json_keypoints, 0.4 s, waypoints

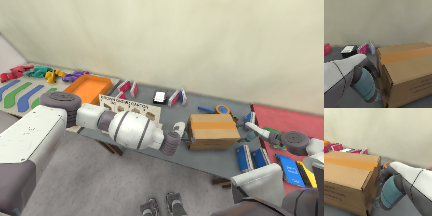R 290 -541 114, 14 48 -87, 97 -26 1, 40, tips 21 28 153, 29 87 154, 6 89 154. L 366 -245 113, -12 -48 -87, -97 23 1, 39, tips 21 -28 153, 28 -87 154, 6 -88 155. Base. Head -14 52. Camera 118 -18 769, 60 -15 -78, -25 -97 0
{"right": {"points": [273.1, -598.7, 218.3, 260.9, -533.5, 113.9, 318.8, -549.1, 114.6], "thumb": [21.3, 27.7, 153.3], "index": [28.6, 87.5, 154.2], "middle": [5.9, 88.5, 154.3]}, "left": {"points": [379.8, -187.3, 217.8, 336.7, -237.9, 113.6, 394.4, -251.3, 113.1], "thumb": [21.3, -28.0, 153.1], "index": [28.3, -87.0, 153.8], "middle": [6.0, -88.3, 154.5]}, "base": [0.0, 0.0, 0.000], "head": [-0.251, 0.902]}

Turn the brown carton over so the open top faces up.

{"right": {"points": [287.3, -598.4, 244.4, 262.9, -529.9, 144.3, 321.1, -544.6, 138.2], "thumb": [21.5, 27.6, 153.0], "index": [30.5, 88.4, 155.0], "middle": [5.9, 88.4, 154.3]}, "left": {"points": [391.0, -193.8, 244.2, 335.8, -242.0, 144.5, 394.2, -256.2, 137.4], "thumb": [21.2, -27.8, 153.3], "index": [30.8, -88.9, 154.8], "middle": [6.0, -88.6, 154.5]}, "base": [-0.1, 0.0, 0.000], "head": [-0.253, 0.902]}
